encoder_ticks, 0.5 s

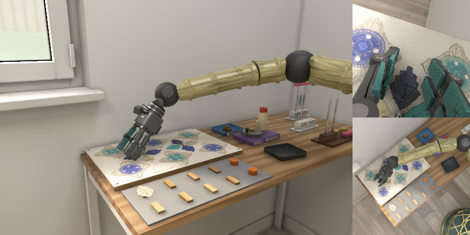R joints 98 33 72 77 123 42 -35, 961 -53 46, 28 60 -75, 91 -42 0, 47. Torso joints 509. Base. Camera 388 571 390, 51 -82 -27, -85 -53 0
3167,2426,2863,2926,3450,2521,1645,47,509,0,0,2048

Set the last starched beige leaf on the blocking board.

3266,2415,2755,3017,3356,2426,1907,47,509,0,0,2048
